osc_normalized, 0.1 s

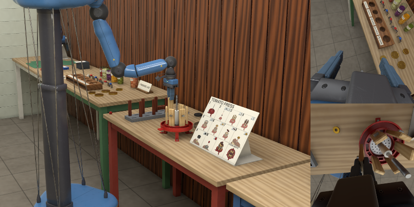R 331 -564 982, 2 0 -100, -36 -93 -1, 11. L 460 512 1196, 53 41 -74, 61 -79 0, 94. Base. Camera -2069 -2100 1673, 80 55 -25, 57 -82 0

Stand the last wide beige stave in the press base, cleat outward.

[-0.028, -0.027, -0.029, -0.001, 0.012, -0.040, 1.00, 0.000, 0.000, 0.000, 0.000, 0.000, 0.000, -1.00, 0.000, 0.000, 0.000]
